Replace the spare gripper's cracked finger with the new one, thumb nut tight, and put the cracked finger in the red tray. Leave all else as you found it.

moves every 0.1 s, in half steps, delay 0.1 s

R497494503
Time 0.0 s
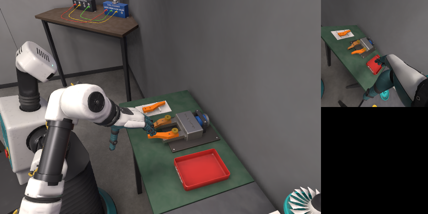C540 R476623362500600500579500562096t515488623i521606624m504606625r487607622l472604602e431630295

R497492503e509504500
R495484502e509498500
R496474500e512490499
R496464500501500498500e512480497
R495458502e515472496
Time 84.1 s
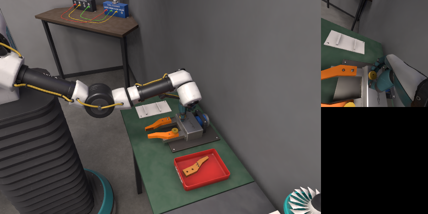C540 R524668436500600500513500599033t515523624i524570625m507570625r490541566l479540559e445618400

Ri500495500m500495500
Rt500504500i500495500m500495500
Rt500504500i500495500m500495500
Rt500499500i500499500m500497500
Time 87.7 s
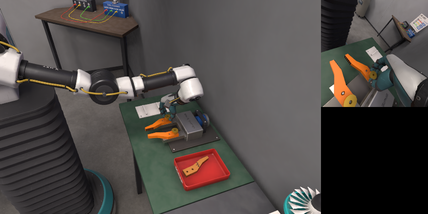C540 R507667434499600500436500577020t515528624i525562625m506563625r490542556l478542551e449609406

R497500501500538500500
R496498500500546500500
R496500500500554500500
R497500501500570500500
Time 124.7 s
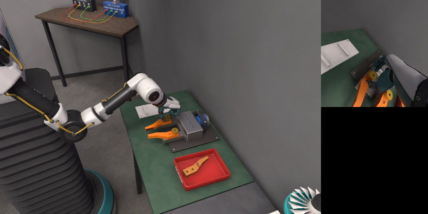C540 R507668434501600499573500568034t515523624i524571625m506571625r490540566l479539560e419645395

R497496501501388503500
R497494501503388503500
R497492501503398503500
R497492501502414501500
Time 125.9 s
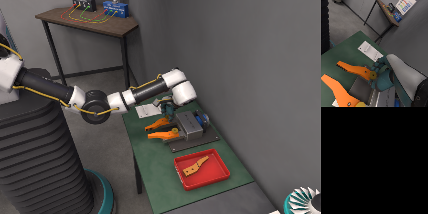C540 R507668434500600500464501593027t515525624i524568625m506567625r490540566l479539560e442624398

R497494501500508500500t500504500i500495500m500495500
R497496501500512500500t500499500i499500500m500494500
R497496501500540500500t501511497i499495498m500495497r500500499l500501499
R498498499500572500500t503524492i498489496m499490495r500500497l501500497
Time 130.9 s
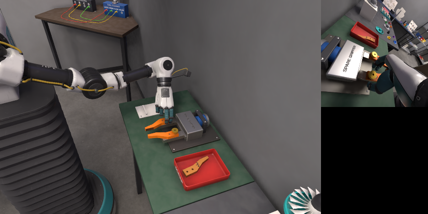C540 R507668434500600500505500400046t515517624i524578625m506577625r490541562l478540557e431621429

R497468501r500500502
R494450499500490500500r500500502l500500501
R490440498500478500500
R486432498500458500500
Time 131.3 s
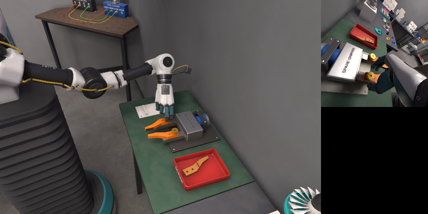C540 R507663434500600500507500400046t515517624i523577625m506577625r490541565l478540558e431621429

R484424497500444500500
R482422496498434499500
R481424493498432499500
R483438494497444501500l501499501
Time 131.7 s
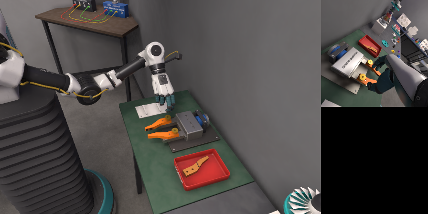C540 R505648433500600500542500409046t515517624i523577625m506577625r490541566l478540559e424629428

R488454497499458502500
R493476501500478500500
hold
R497496503
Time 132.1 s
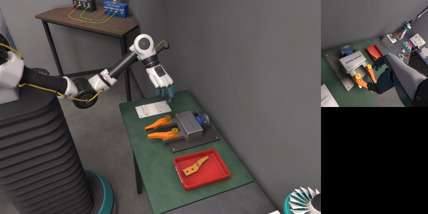C540 R502639432500600500568500426046t515517624i523577625m506577625r490541566l479539560e421632428

R497496501
hold
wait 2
R498498499
hold
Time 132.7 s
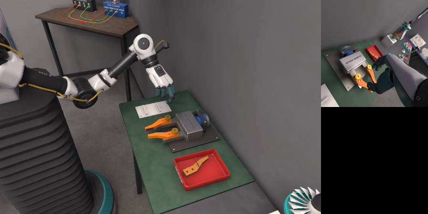C540 R502639432500600500568500426046t515517624i523577625m506577625r490541566l479539560e421632428

hold
hold
hold
hold
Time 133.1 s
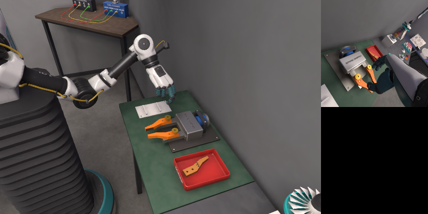C540 R503639432500600500567500426046t515517624i523577625m506577625r490541566l479539560e421632428

hold
hold
hold
hold
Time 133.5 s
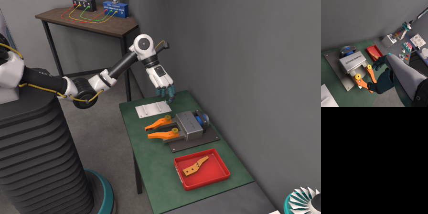C540 R503639432500600500567500426046t515517624i523577625m506577625r490541566l479539560e421632428

done
